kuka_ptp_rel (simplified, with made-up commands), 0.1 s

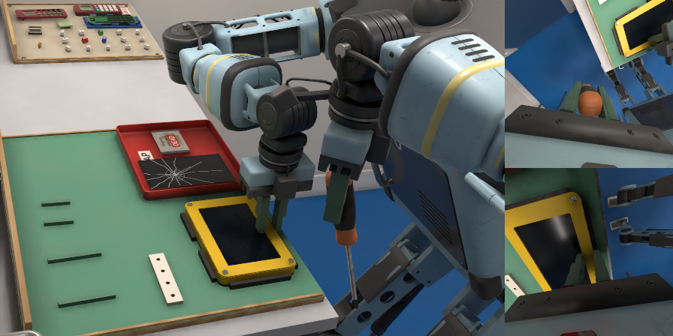R joints 104 17 -87 125 -101 96 16, 324 -19 42, -1 0 -100, -100 -1 1, 18. L joints 150 54 -94 128 119 -96 34, 361 219 249, -1 0 -100, -64 -77 1, 29. Torso joints 388. Base. Camera 758 813 708, -36 -78 -52, -93 35 13

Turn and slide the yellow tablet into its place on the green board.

R: PTP_REL {A1 0.01, A2 0.04, A3 0.05, A4 0.06, A5 -0.09, A6 -0.08, A7 0.02}
R: GRIP(49.9)
L: GRIP(0.1)
